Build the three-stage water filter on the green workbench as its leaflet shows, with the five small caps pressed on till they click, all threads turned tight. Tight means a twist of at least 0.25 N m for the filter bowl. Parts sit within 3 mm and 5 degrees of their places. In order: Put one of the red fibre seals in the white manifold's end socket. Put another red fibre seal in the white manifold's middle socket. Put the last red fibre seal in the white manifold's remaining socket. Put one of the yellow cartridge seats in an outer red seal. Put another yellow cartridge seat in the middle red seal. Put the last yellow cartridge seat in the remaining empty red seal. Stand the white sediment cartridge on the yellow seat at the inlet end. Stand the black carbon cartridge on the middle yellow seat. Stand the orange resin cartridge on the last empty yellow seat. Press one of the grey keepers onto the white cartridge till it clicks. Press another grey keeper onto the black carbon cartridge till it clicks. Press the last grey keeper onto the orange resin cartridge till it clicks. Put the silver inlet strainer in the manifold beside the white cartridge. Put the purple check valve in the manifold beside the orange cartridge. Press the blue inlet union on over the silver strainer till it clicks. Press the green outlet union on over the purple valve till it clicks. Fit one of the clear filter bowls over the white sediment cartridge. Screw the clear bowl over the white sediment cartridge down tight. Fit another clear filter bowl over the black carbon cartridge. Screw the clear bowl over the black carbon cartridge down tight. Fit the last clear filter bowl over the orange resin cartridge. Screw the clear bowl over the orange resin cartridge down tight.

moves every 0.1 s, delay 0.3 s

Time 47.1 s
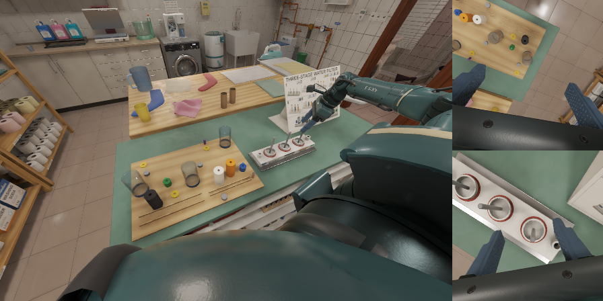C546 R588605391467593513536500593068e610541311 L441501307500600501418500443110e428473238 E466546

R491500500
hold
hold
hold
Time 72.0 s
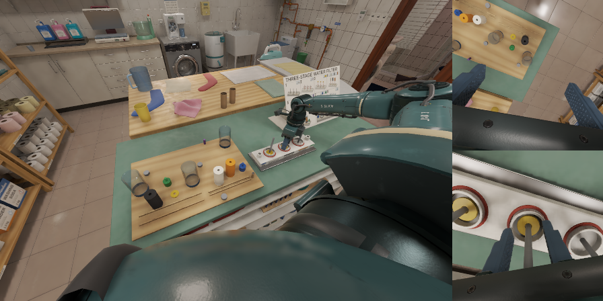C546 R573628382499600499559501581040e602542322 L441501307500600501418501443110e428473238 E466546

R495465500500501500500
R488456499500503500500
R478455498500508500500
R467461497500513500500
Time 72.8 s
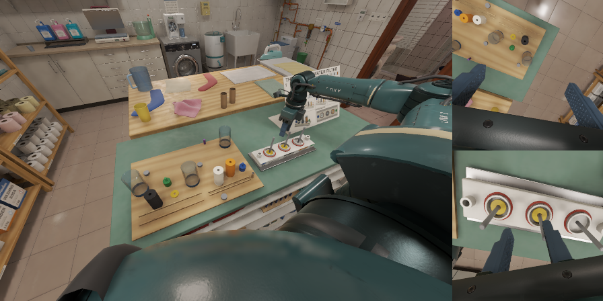C546 R564606381499600500568501573041e604540320 L441501307500600501418500443110e428473238 E466546

R450501477500513500500
R451500473500513501500
R454501469500513501500
R457500467499513500500e481496513
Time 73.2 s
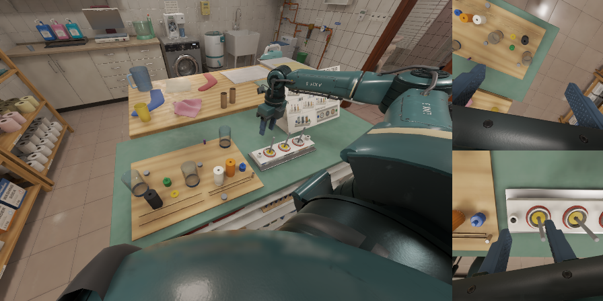C546 R540603376500600499582500557047e594537329 L441501307500600501418500443110e428473238 E466546

R460500466499512500500e480495513
R464500466500512501500e481495511
R473501472500509501500
R481500481499506500500
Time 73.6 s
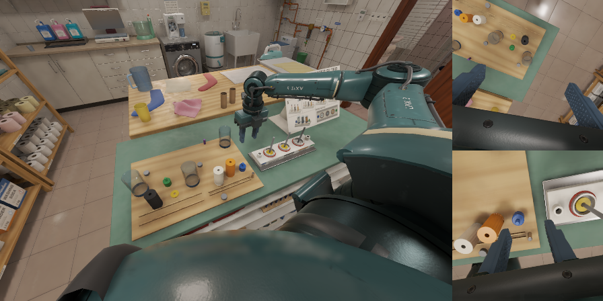C546 R520603362500600500592500540047e586536334 L441501307500600501418500443110e428473238 E466546

R490500490499504500500
hold
hold
hold
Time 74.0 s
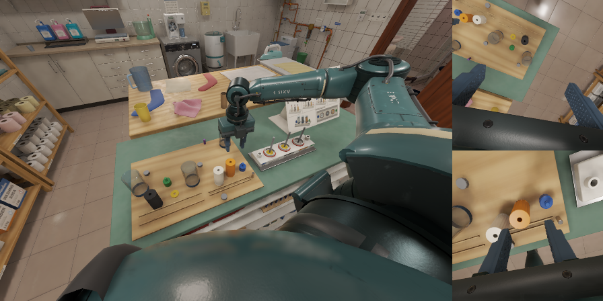C546 R510603353500600500596500530047e581535337 L441501307500600501418501443110e428473238 E466546

B500502500
B502509500
B503518499
B505524499
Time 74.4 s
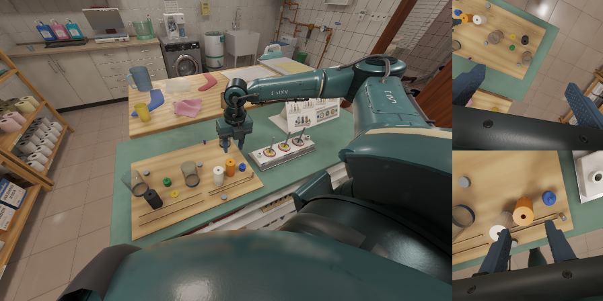C546 R509603352500600500596500528047e581535337 L441501307500600501418500443110e428473238 E466546

B505527499
B505525499
B503519499
B501509500
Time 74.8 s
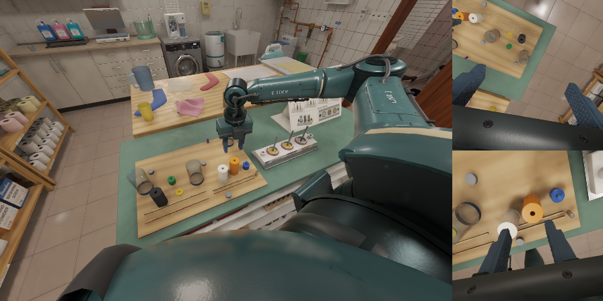C546 R509603352500600500596501528047e581535337 L441501307500600501418500443110e428473238 E466546

hold
hold
hold
hold
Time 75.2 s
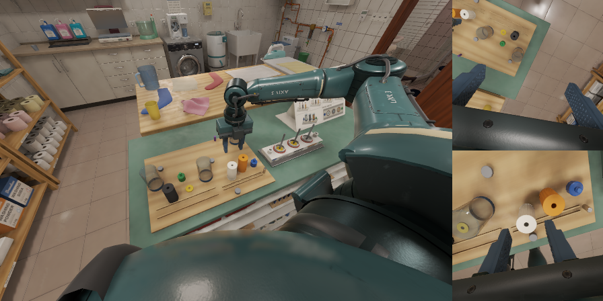C546 R510603352500600500596500528047e582535337 L441501307500600501418501443110e429473238 E466546

hold
hold
hold
R489501495500503500500
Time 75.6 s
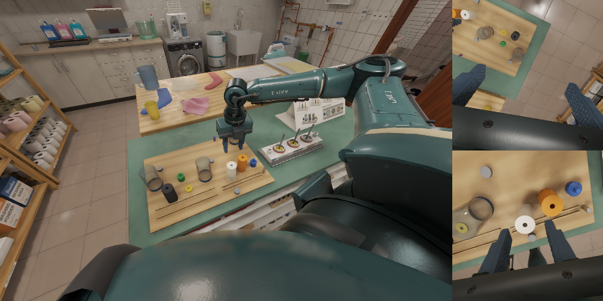C546 R509603352500600500596500528047e581535337 L441501307500600501418500443110e428473238 E466546

R476503489500506500500
R465504483500509500500
R459505480500511500500
R456506478500511500500
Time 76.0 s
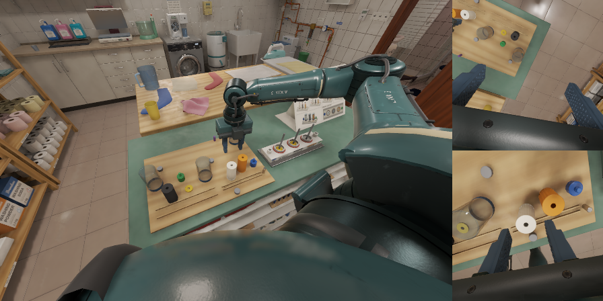C546 R508603351500600500596501526047e579535338 L441501307500600501418500443110e428473238 E466546

R455506478500511500500e453498510
R455507478500512500500 Le500500500
R457509479500512500500
R461518481500512501500
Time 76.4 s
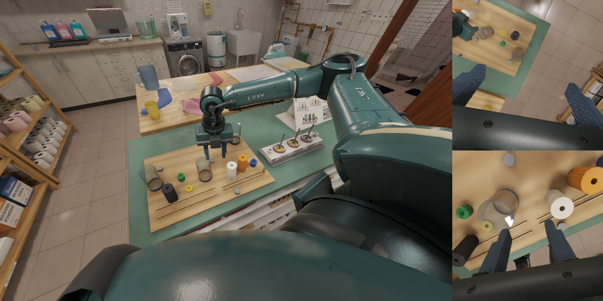C546 R491605343500600500599500512047e564535343 L441501307500600501418500443110e428473238 E466546

R467529484500512501500
R479536490500509501500
R489538495500505500500
R496532498
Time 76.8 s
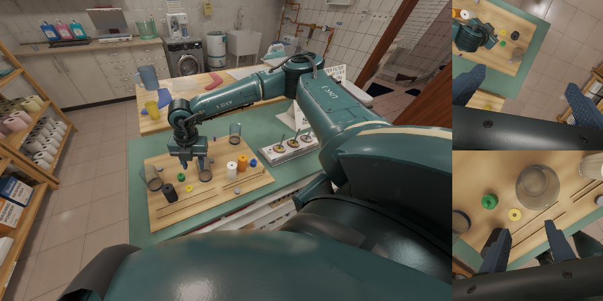C546 R473610335500600500600500494047e543536346 L441501307500600501418501443110e428473238 E466546

R499523500
R500512500
R500504500
R500500500
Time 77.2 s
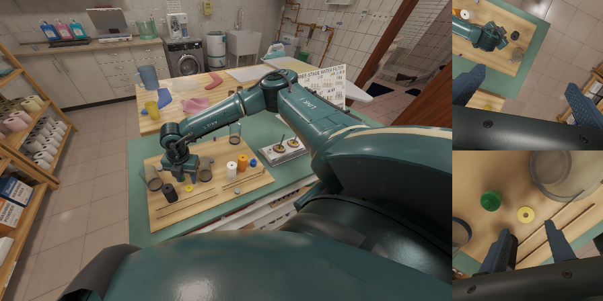C546 R466625332501600500599499485047e534544345 L441501307500600501418500443110e428473238 E466546

hold
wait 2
R499509500500500501500
R498518501
R499522501
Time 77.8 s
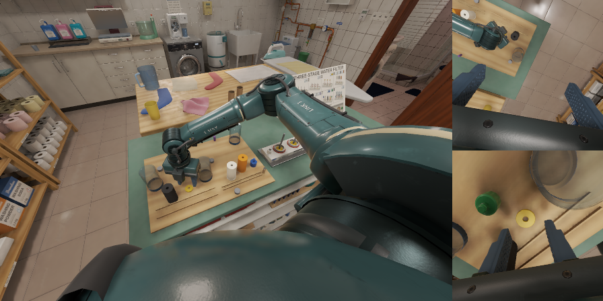C546 R466628332500600500599500485047e534546344 L441501307500600501418500443110e428473238 E466546

R499519501
R500514500
R500509500
hold
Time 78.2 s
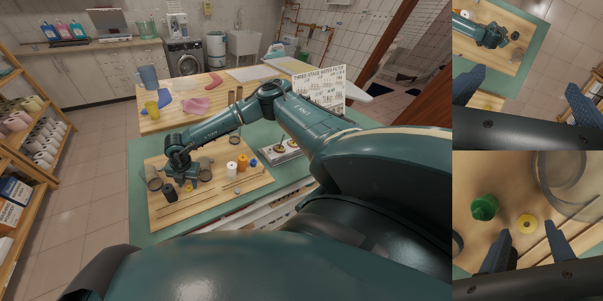C546 R466634332500600500599500485047e533550344 L441501307500600501418500443110e428473238 E466546

hold
R500501500
hold
hold
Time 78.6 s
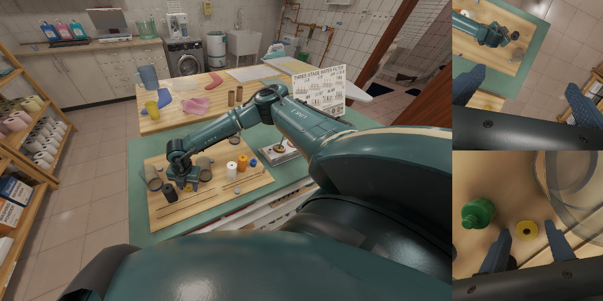C546 R466638332500600500599500485047e532552343 L441501307500600501418501443110e428473238 E466546

R500500500
R500500500500500500481
hold
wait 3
R500500500500500500495
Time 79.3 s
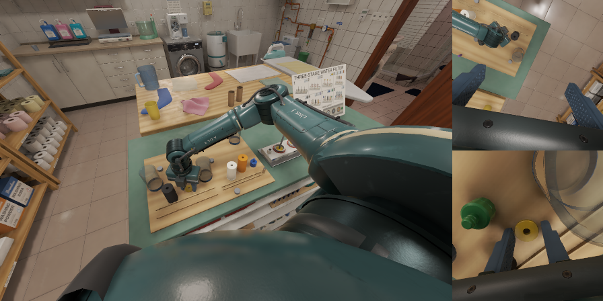C546 R466638332500600500599500485033e532552343 L441501307500600501418500443110e428473238 E466546

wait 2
R500491500
R500481500
R500468500
R501458501
R505451502
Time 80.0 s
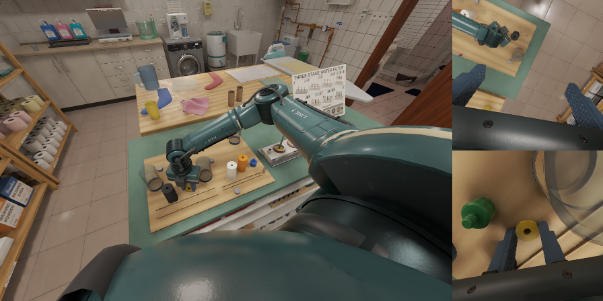C546 R466637332500600500599500485031e532551344 L441501307500600501418501443110e428473238 E466546

R512451506e518472504
R524460512499502499500e528476502
R535472517499503499500e541482501
R544484521500502500500
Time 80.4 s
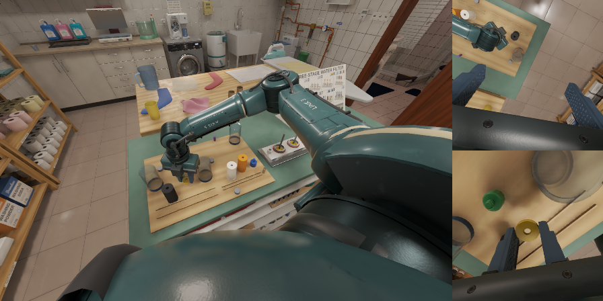C546 R467620333499600500599501485031e537543345 L441501307500600501418501443110e428473238 E466546

R547492524500502500500
R548497524
R548497523500502499500
R549497523500502499500
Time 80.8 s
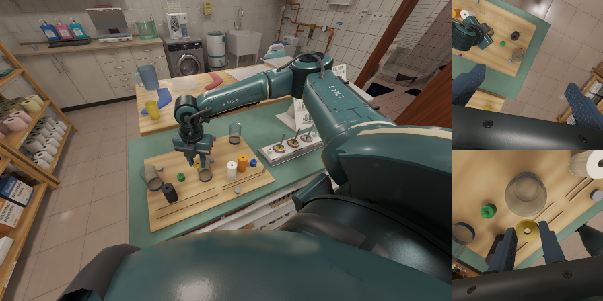C546 R480607339499600500598501482031e553535345 L441501307500600501418501443110e428473238 E466546

R549496524500502499500
R548496524500502500500
R548496524500503500500
R548497524
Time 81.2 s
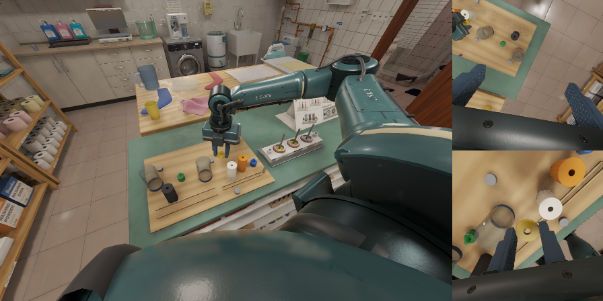C546 R501605349499600500598500480031e574536340 L441501307500600501418501443110e428473238 E466546

R548497524500502499500
R548496524500502499500
R548496523501502500500
R548497523501502500500
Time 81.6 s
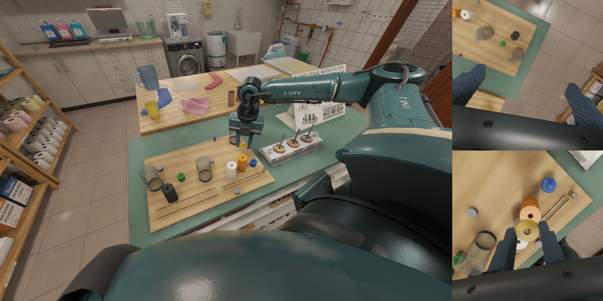C546 R522604359499600499597501476031e590537332 L441501307500600501418501443110e428473238 E466546

R549497523500502499500
R549496524500502499500
R548496524500502500500
R548496523500503500500
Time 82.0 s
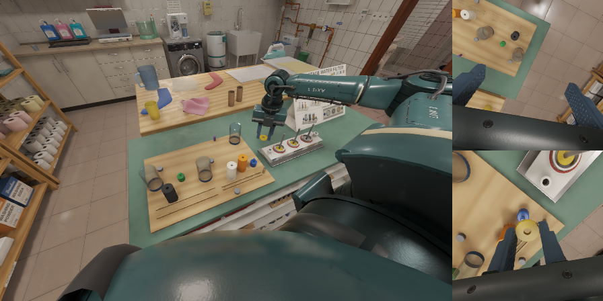C546 R543602368499600500596501474031e601539323 L441501307500600501418501443110e428473238 E466546

R548497523
R548497524501502499500
R549496524501502499500
R549496523500502499500
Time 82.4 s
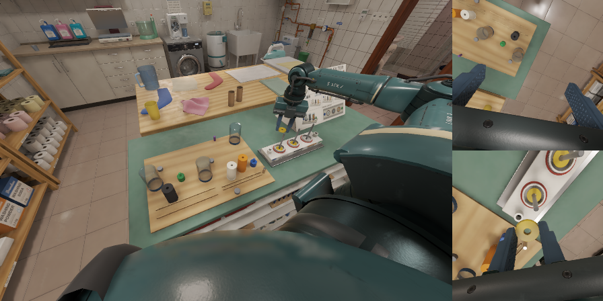C546 R564600378499600499595501470031e605539318 L441501307500600501418501443110e428473238 E466546

R548496523500502499500
R545496522501502499500
R542497521501502499500e488495513 Le500500501
R533497517
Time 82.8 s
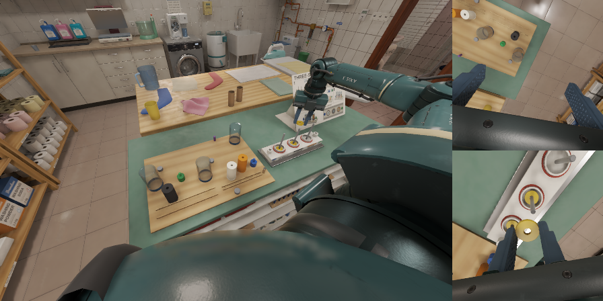C546 R588599389499600499594500467030e605539318 L441501307500600501418501443110e428473238 E466546

R523496513501501499500
R512499506
hold
hold
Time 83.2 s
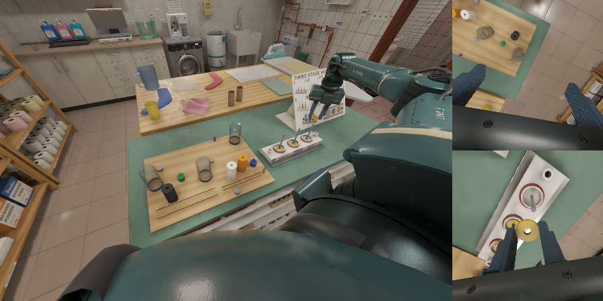C546 R602598396499600499594501465030e601538322 L441501307500600501418500443110e428473238 E466546

hold
R499511499499500500500
R498521499498500501500
R499523499
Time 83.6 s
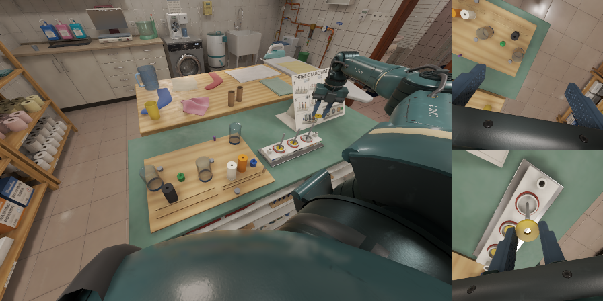C546 R605597398500600499594500465030e599538324 L441501307500600501418501443110e428473238 E466546

R499519499
R499514499
R499509500
R500506500
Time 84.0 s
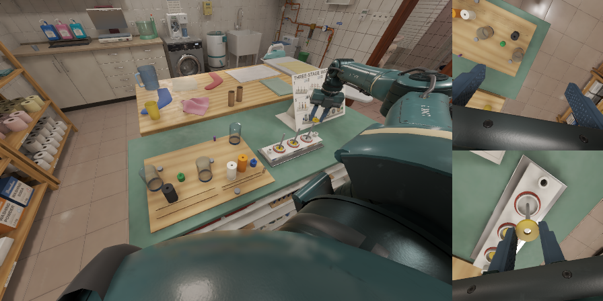C546 R605605397499600497594500465030e598539325 L441501307500600501418500443110e428473238 E466546

R500506500
hold
hold
R499501499499500500500
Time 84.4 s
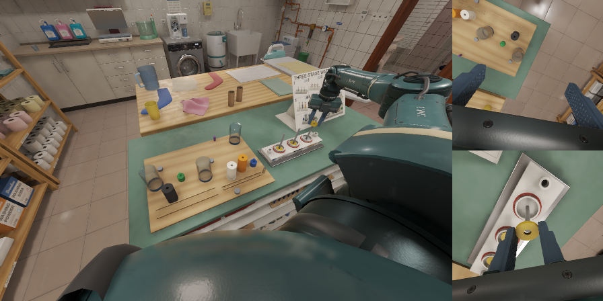C546 R605608397499600498594500465030e598540326 L441501307500600501418501443110e428473238 E466546

hold
hold
R499511499
R498522499
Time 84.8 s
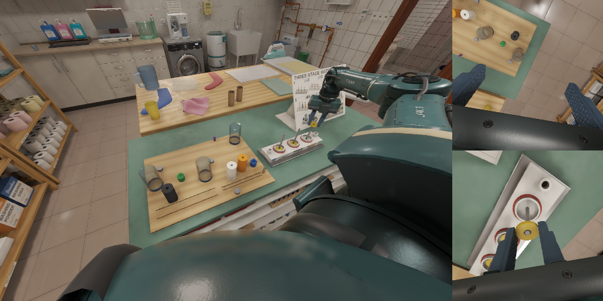C546 R605609397499600498593500465029e598540326 L441501307500600501418501443110e428473238 E466546

R498529499
R498530499
R498528498
R498526498
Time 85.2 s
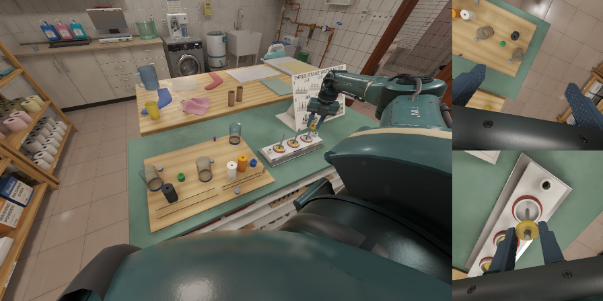C546 R605614397499600497593500464030e596541327 L441501307500600501418501443110e428473238 E466546

R498520498
R498513498499500501511
hold
hold
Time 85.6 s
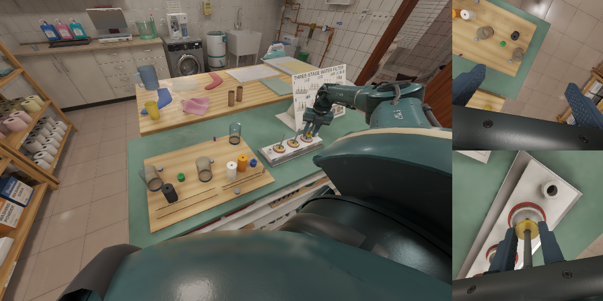C546 R605625397500600498593499464030e593545329 L441501307500600501418500443110e428473238 E466546

R497503500
R498501500
R498494501
R499483501
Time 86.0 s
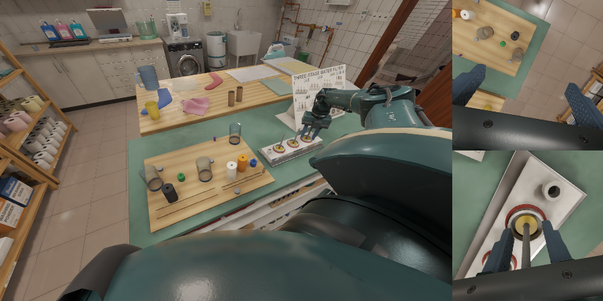C546 R605628397499600498593500464040e592547330 L441501307500600501418501443110e428473239 E466546

R500467500
R498456499500499500500
R488454500500498500500
R476459500500498500500
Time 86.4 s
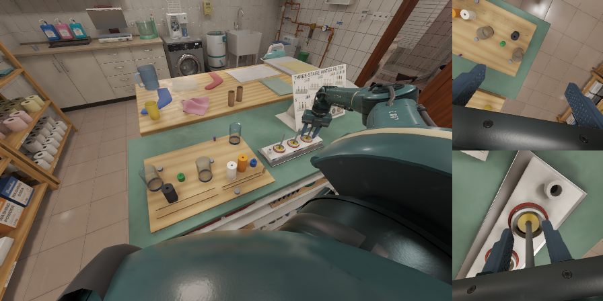C546 R605625397499600497593500464041e593545329 L441501307500600500418500443110e428473238 E466546

R462473499500498500500
R451486498500497501500
R448497497500497500500
R448501497500498500514e492496507
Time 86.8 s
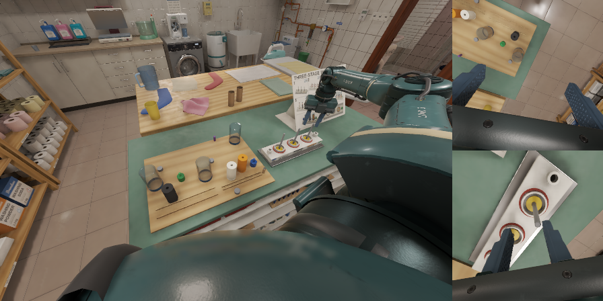C546 R600607397499600497594500466041e599540325 L441501307500600501418500443110e428473238 E466546

R447503497500498501500e489495510 Le500500500
R448503497500497501500
R448502496
R448502494500498500500
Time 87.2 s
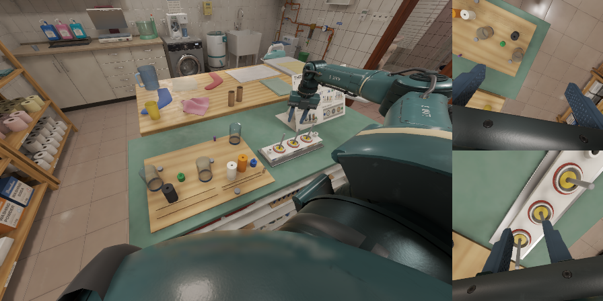C546 R579604396500600498595500470043e597539326 L441502307500600501418500443110e428473238 E466546

R450502487500497500500
R453502480500497501500
R458502472500498501500
R462502466500498501500
